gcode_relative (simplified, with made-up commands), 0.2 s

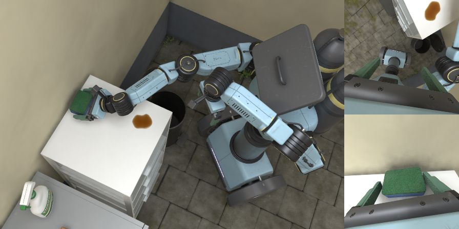R 775 -284 902, 70 -48 -53, -56 -83 1, 110. L 355 -39 1095, 0 0 -100, 0 -100 0, 110. Camera 741 375 2312, -20 -33 -92, -94 35 8

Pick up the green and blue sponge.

T1 G91 G1 X0.2 Y0.1 Z0.5 A0.0 B0.0 C0.0 S69.9
